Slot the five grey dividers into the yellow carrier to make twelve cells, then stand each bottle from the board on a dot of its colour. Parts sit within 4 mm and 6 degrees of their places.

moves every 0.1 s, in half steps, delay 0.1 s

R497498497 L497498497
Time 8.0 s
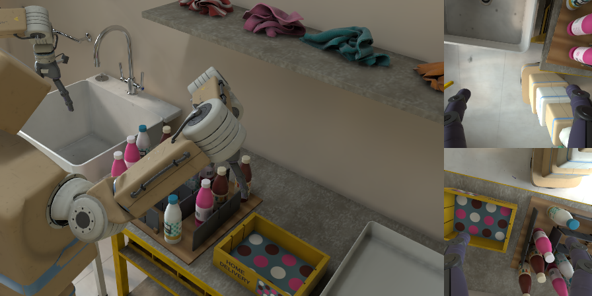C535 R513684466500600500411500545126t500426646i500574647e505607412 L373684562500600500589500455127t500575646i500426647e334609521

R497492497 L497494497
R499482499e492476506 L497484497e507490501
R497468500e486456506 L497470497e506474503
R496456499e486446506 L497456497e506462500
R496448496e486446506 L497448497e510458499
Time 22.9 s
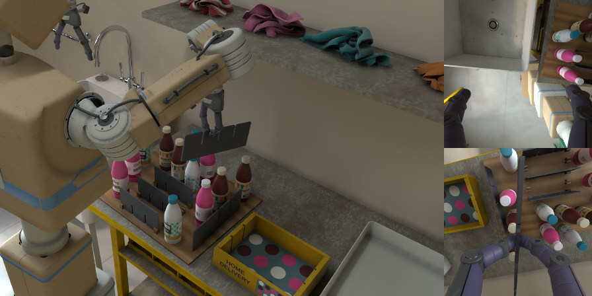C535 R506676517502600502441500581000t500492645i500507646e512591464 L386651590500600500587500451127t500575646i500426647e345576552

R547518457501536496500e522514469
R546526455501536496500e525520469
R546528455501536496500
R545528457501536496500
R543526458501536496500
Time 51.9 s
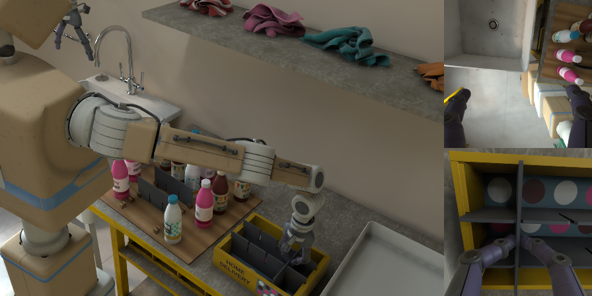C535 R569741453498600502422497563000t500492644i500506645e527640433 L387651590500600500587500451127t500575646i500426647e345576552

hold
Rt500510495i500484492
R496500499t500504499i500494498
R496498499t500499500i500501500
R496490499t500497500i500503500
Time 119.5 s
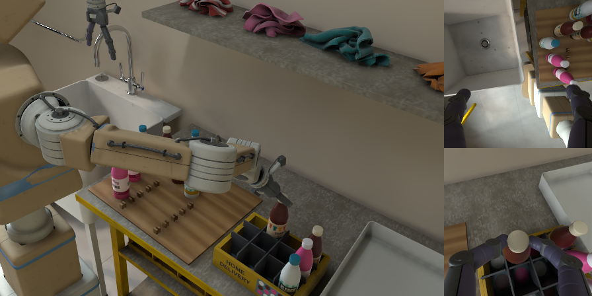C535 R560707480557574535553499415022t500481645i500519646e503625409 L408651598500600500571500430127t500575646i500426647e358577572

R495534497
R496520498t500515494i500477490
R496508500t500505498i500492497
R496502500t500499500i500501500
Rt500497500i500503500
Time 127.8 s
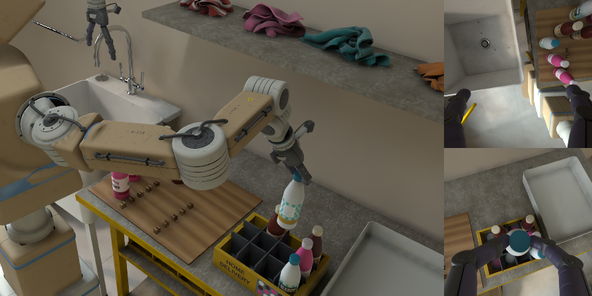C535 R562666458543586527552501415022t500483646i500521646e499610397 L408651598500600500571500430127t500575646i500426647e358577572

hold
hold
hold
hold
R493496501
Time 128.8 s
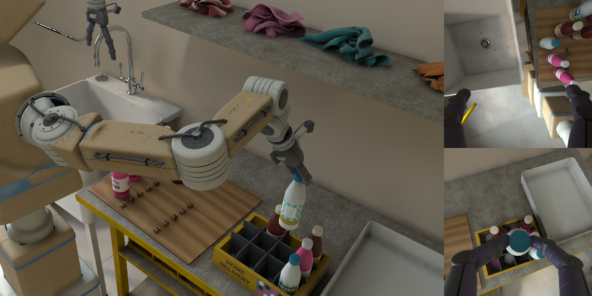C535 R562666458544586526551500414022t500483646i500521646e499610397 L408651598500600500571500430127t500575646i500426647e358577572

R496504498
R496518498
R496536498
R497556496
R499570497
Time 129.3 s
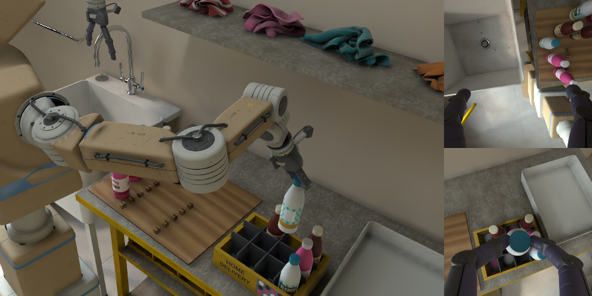C535 R562671458544586526551500414022t500483646i500521646e499612396 L408651598500600500571500430127t500575646i500426647e358577572

R498576499
R496574500e504518506
R496568500
R496562500
R495560497
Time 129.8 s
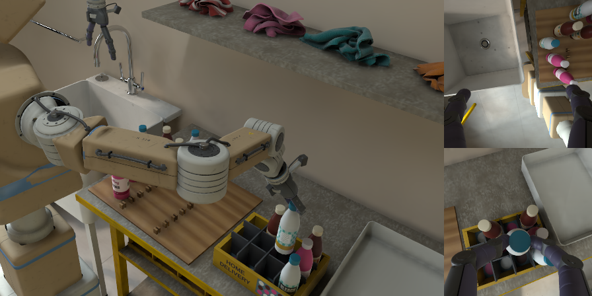C535 R563693458544586526551500414022t500483646i500521646e500618397 L408651598500600500571500430127t500575646i500426647e358576572

R496562500
R496568500
R496564500
R496552498
R496536498
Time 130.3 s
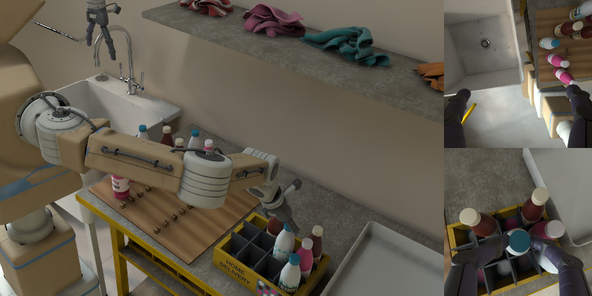C535 R563712458544586526551500414022t500483646i500521646e501625400 L408651598500600500571500430127t500575646i500426647e358576572

R496518500t500516494i500475489
R496508500t500505498i500491497
R496502500t500499500i500501500
Rt500497500i500503500
R496500498t500496500i500505500
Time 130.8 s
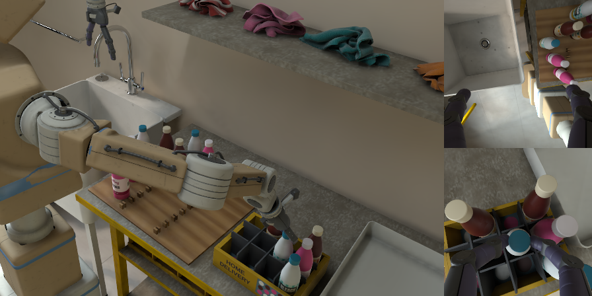C535 R563718458544586526551500414024t500481646i500522647e502628402 L407651598500600500571500430127t500575646i500426647e358576572

Rt500490500i500508500
Rt500490500i500505500
Ri500502500
R496486500t500499500
R495464502502498501500
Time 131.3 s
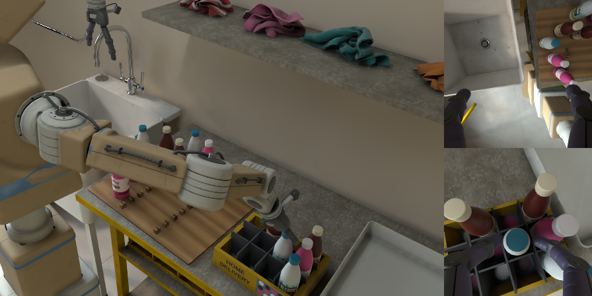C535 R563719457544586526551500414042t500470646i500529647e501628402 L408651598500600500571500430127t500575646i500426647e358576572

R492442512502496501500t500502500
R482428536500490500500
R469432561498484499500
R460456579498480499500
R451478587500478500500
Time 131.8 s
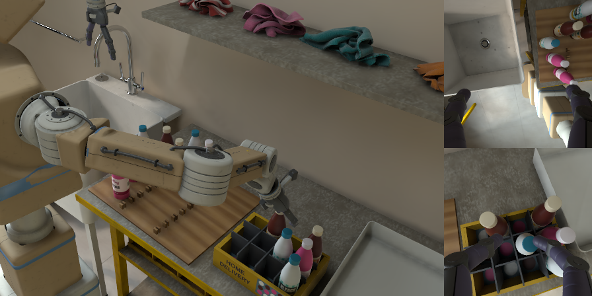C535 R559705465542586530558500418040t500471646i500528647e502623401 L407651598500600500571500430127t500575646i500426647e358576572

R444490588500478500500e513492554
R439496586500478500500e511494555
R434496581500478500500e507500553
R429496578502476501500e508498551
R426496575502476501500
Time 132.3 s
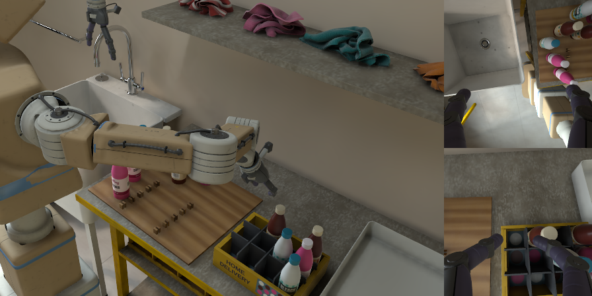C535 R544703489535586538573500432040t500471646i500528647e504621414 L408651598500600500571500430127t500575646i500426647e358576572

R421496572500476500500
R417498568500478500500
R415498562500478500500
R411496556500476500500
R409496552500476500500
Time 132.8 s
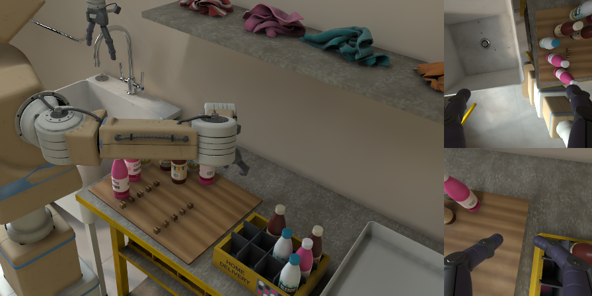C535 R520703511525586545588500452040t500471646i500528647e504621429 L407651598500600500571500430127t500575646i500426647e358576572

R406496549502478501500
R405496546502478501500
R401498540500478500500
R402498534500478500500
R399498532499478502500
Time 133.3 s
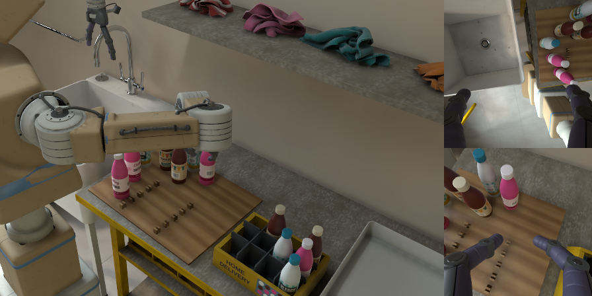C535 R497703523516586549595500469040t500471646i500528647e503621440 L407651598500600500571500430127t500575646i500426647e358576572

R398496529499480502500e481496560
R399496523500480500500e480498557
R395498521502478501500e475502554
R394500518502478501500
R395496517500480500500 L497496496
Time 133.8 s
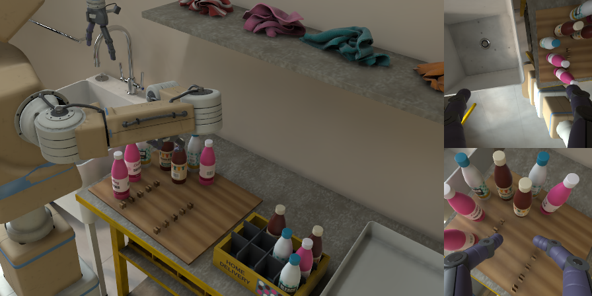C535 R469703531505586551599500489040t500471646i500528647e497621455 L407651598500600500571500430127t500575646i500426647e358577572

R397496513500480500500
R394500511500480500500
R398504507500480500500
R406508504500482500500
R434518502500488500500
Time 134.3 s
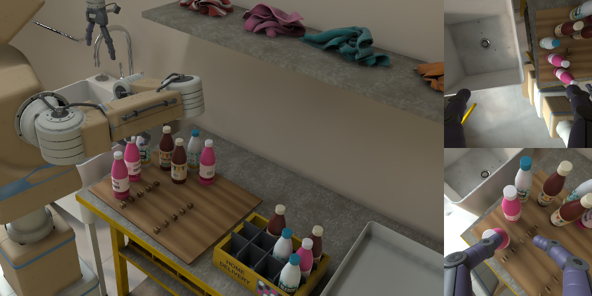C535 R440703535496586551600500509040t500471646i500528647e486623472 L407651598500600500571500430127t500575646i500426647e358577572

R460522500502492501500
R482514495
hold
hold
R501496498
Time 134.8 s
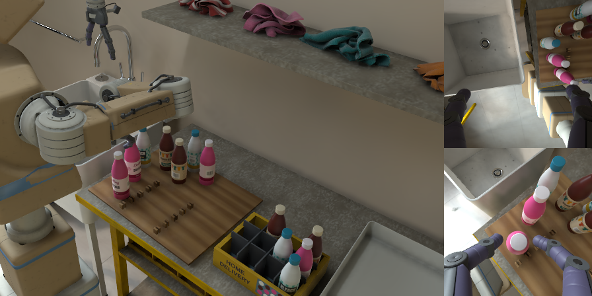C535 R430708536492585552599500515040t500471646i500528647e481627477 L407651598500600500571500430127t500575646i500426647e358577572

R499500497
R499512497
R502522496498500499500
R502524496
R500526496t500505500i500495500
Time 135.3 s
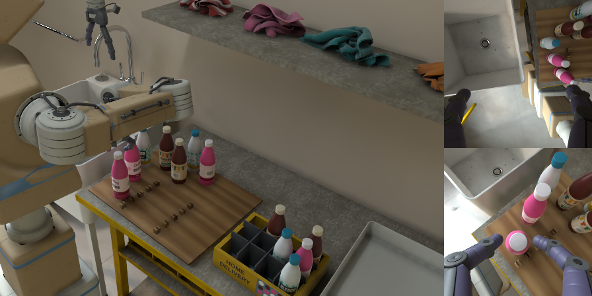C535 R430711536492586551599500515040t500471646i500528647e480629477 L407651598500600500571500430127t500575646i500426647e358577572

R500524496
R500518496t500505500i500495500
Rt500505500i500495500
Rt500505500i500495500
Rt500505500i500495500
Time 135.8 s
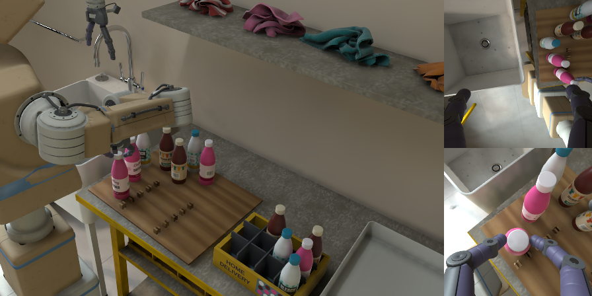C535 R430716535492586551599500515027t500478646i500522647e480633476 L407651598500600500571500430127t500575646i500426647e358577572

Rt500501499i500498499
Rt500509497i500486495
Rt500517493i500474489
R502498496t500522490i500469485
R504498496
R503498495t500522491
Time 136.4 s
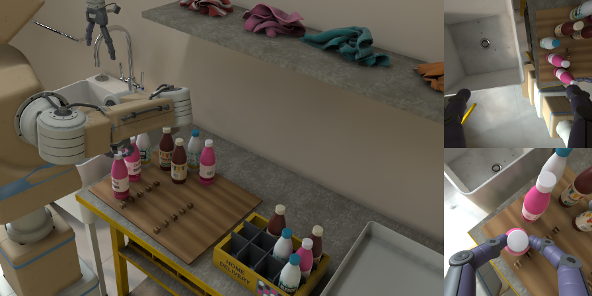C535 R430716535492586551599500515022t500480646i500519646e480633476 L407651598500600500571500430127t500575646i500426647e358577572

Ri500470485
R500498496
hold
R499494497
R499484497
R502466496500502500500
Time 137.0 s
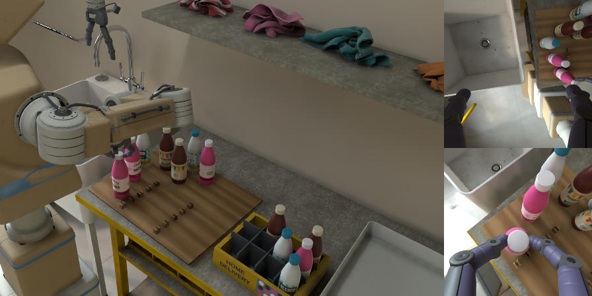C535 R431716535492586551599500515022t500481646i500519646e481633476 L407651598500600500571500430127t500575646i500426647e358577572

R508444497
R520428496500504500500
R536422496500510500500
R554428496500514500500
R572440496500518500500
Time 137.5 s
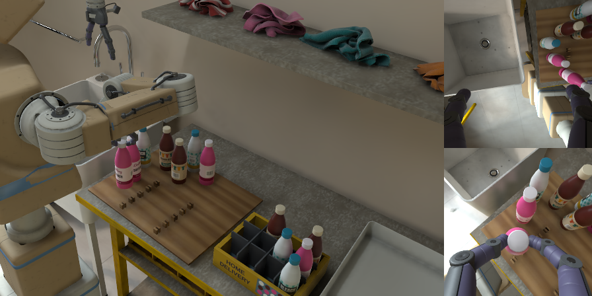C535 R435702535494586551599500511022t500481646i500519646e483622474 L407651598500600500571500430127t500575646i500426647e358577572

R586452494500522500500
R596462492500524500500
R598470491500526500500
R599472490500526500500
R598472487500526500500
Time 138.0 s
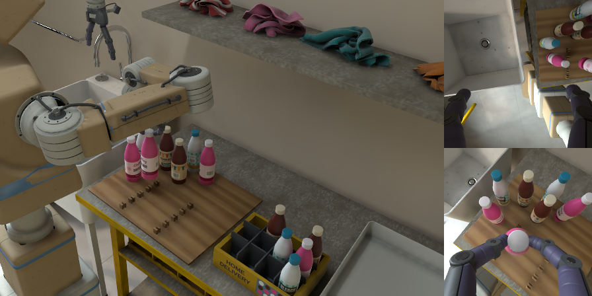C535 R460690534504586551600501490022t500481646i500519646e493613462 L407651598500600500571500430127t500575646i500426647e358577572

R598472484501526498500
R598472480499528497500e516484463
R597472477499528497500e514482464
R595472476500526500500e513486462
R594472473500526500500e511490465
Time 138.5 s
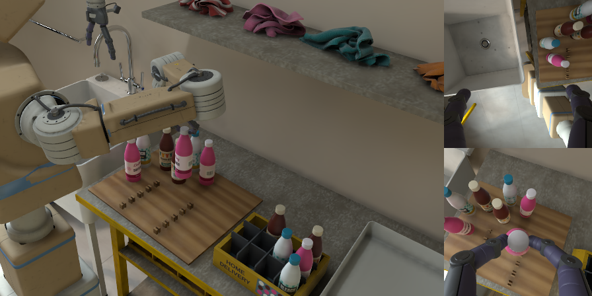C535 R488684529518586548594500465022t500481646i500519646e499609450 L407651598500600500571500430127t500575646i500426647e357576572

R594470469501528498500e509492469
R591470465501528498500e506492474
R591470461500530500500e505488473
R589472457500530500500
R586472454499528497500
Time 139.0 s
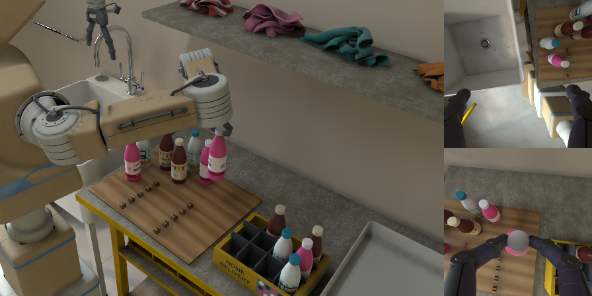C535 R515677521529586542581501442022t500481646i500519646e501606439 L407651598500600500571500430127t500575646i500426647e357576572

R586472449499528497500
R580470448501528498500
R578470443501530498500
R575472439498530499500
R575472435498530499500
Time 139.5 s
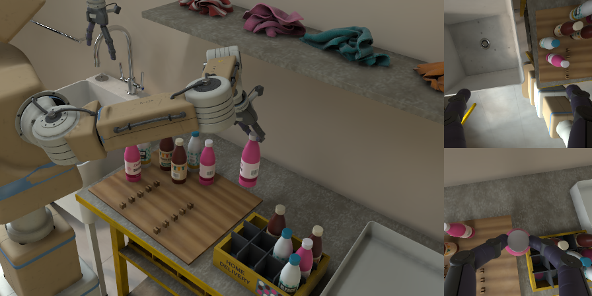C535 R539670507539586533563501422022t500481646i500519646e502604432 L407651598500600500571500430127t500575646i500426647e357576572

R572472433501530498500
R568476427501530498500
R564480422499530497500
R558484421498530499500
R549488424498528499500
